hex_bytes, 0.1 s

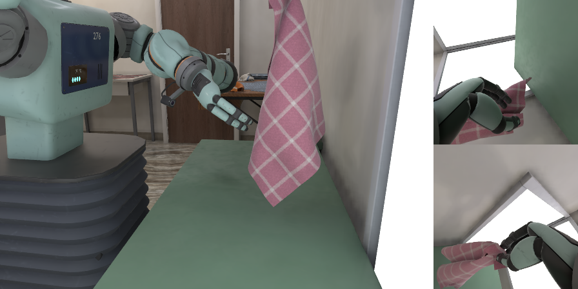R 98 -75 530, 0 100 0, 51 0 -86, 0, tips 12 35 103, 18 47 105, 3 47 105. L 44 132 577, 80 60 7, -8 0 100, 25, tips 13 -21 104, 18 -58 105, 4 -59 105. Base. Camera 297, 0 29 96, 100 1 0

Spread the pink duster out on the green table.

800800800800800800FFF8008008008008008008008008008157DF8137C47EB7D9CBE8008148008007F0800800800800800800800
